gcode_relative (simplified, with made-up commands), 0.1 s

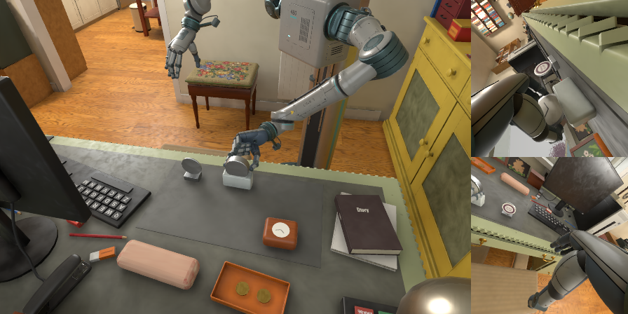R 580 -70 981, 0 0 -100, 93 37 0, 93, tips 15 -10 122, 21 103 119, 4 105 123, -13 105 119, -28 101 98. L 599 322 828, 68 71 -20, -72 69 -1, 34, tips 13 -13 122, 15 -92 121, 7 -32 70, -8 -29 64, -17 -31 57. Camera 912 853 1410, -37 -65 -66, -86 51 -3

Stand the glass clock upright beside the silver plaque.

T2 G91 G1 X0.0 Y0.0 Z0.0 A0.0 B0.0 C0.0 S19.1
T2 M100 (thumb) -1.1 4.6 0.7
T2 M100 (index) -0.1 -5.2 -0.2
